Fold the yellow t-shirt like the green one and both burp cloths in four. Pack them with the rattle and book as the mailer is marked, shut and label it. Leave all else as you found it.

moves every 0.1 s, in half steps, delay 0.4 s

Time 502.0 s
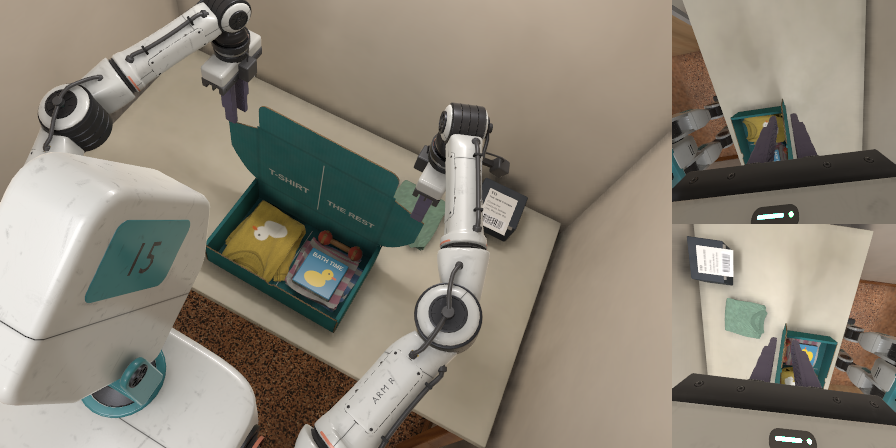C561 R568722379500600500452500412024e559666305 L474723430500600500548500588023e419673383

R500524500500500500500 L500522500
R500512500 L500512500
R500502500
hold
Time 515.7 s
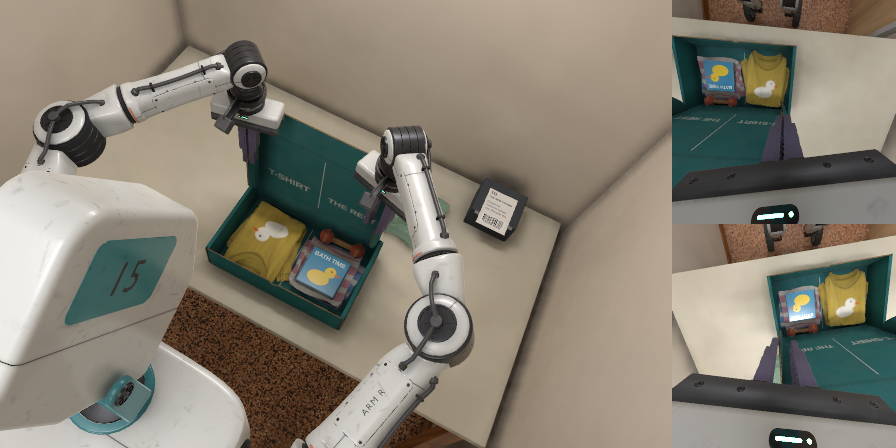C561 R547734375500600500428500569019e554667301 L482734411500600500403500524002e416679377

R507500515 L508500513 B492500500
R504500511501500498497 L506500509 B495500500
L504500505
R500500503500500500497
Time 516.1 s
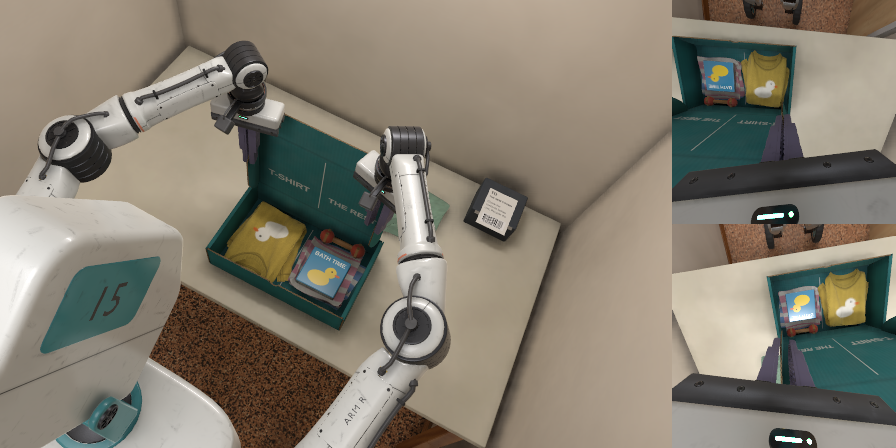C561 R547734375500600500428500569013e547669300 L482734411500600500403500524002e420679371

hold
R500500500500500500497
hold
L499500502500498500508
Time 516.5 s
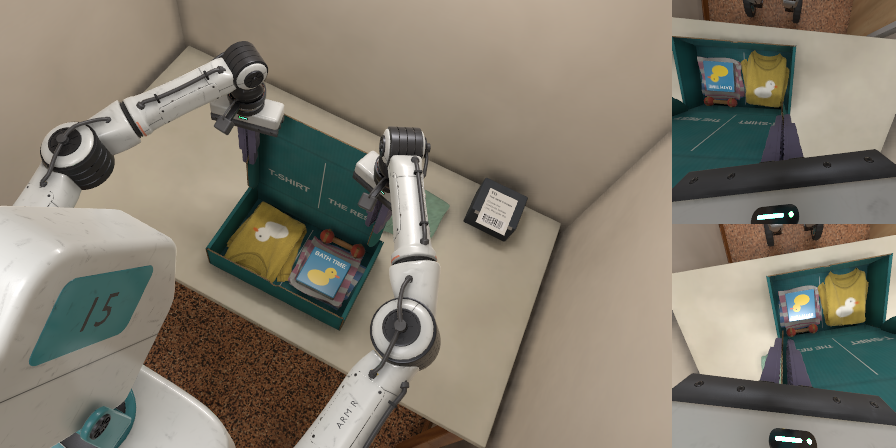C561 R547733375500600500428500569005e545670300 L482734411500600500403500524002e421679369

hold
R503500500
R503500500500502500508
hold
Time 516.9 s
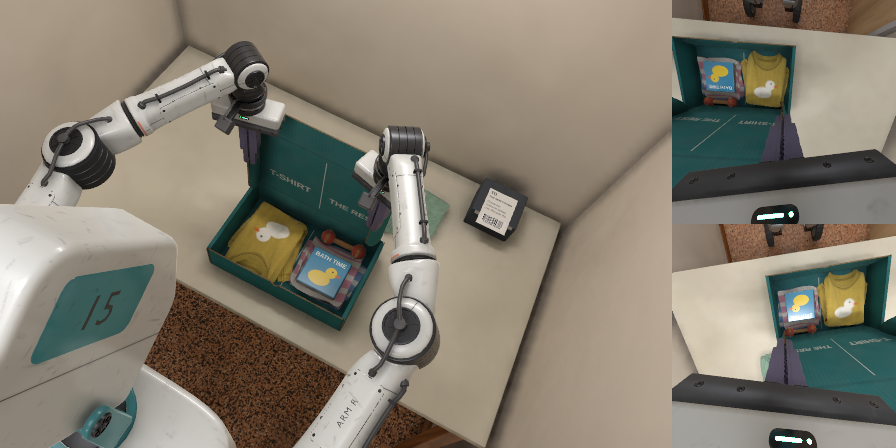C561 R547734375500600500427500569002e545670300 L482734411500600500403500524002e421679369

hold
hold
hold
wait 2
R498502493499496502500 L496502495499500502500
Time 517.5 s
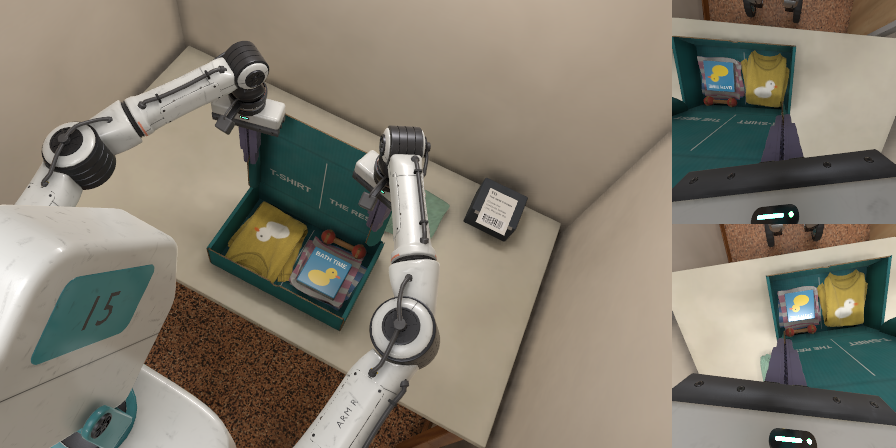C561 R547734375500600500427500568002e545670300 L482734411500600500403500524002e422679369

R495504486497492500500 L493504490
R490508480504494498500 L490508483504502498500
R488512476512496494500 L485510479512504494500
R485516469516496492500 L485514477517504490500
R484518468517496490500 L483514475517504490500
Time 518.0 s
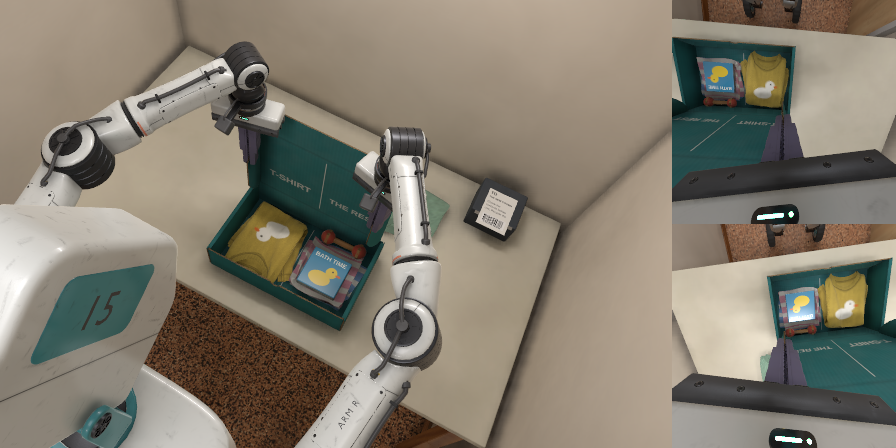C561 R547734374500600500425500566002e546669299 L482734410499600500403500525003e420679370

R484518468517496490500 L483516475519504491500
R485520469517496490500 L483518475520504490500
R487522471517496490500e525488456 L485520477520504490500
R487522471517496490500 L484520478519504491500
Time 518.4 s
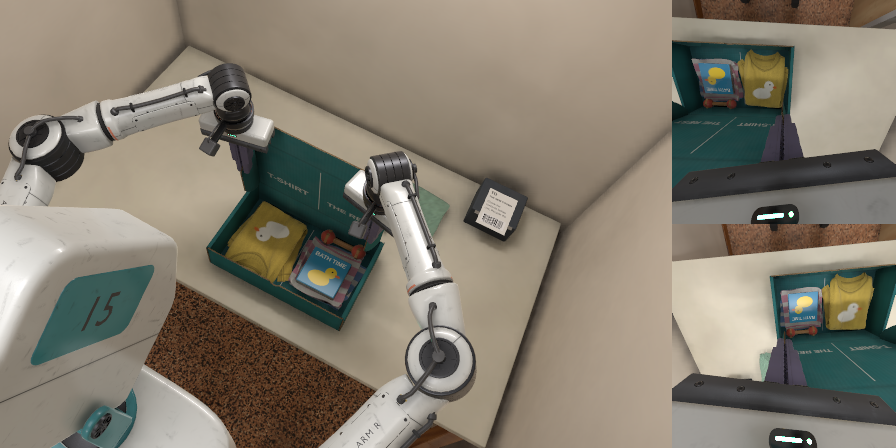C561 R545736369506599511423498564002e555666290 L479736406505599511404502528002e408681373

R486524472517498490500 L484522478519506491500
R487526473518498489500 L484524478519506491500
R487526473516496489500 L484524481516504492500e461508496
R489524477514496491500 L487522483516504492500
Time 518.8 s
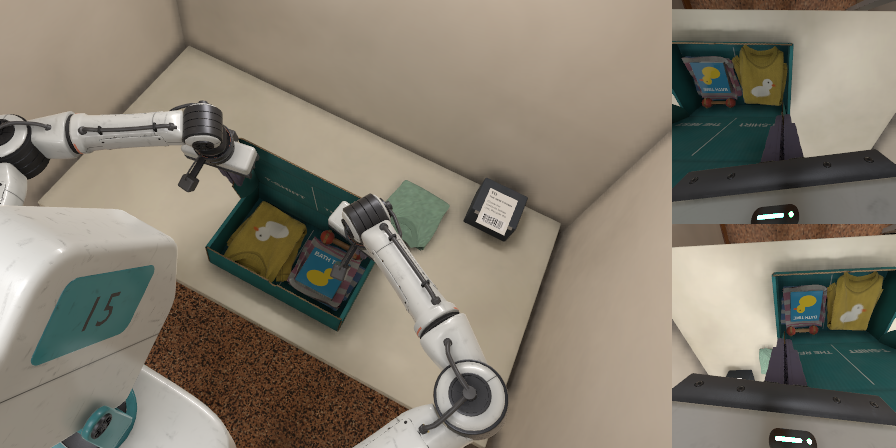C561 R541741362515595528420495560002e564663276 L475740400515595529406505533003e391685374

R491522481514498491500 L488520486515502493500
R492520484512498491500 L489520487514502495500
R492518487509498492500 L492518491512502494500
R494516488506498495500 L493516492508502496500
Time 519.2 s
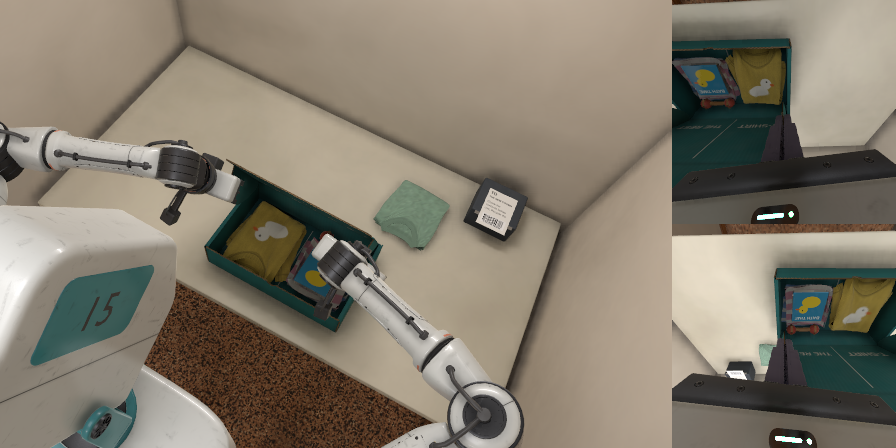C561 R539746357522589541418494557002e567664272 L472744396522589540407506537003e383687374

R496508495504500498500 L496508495504502498500
R498504499
L500502500
hold
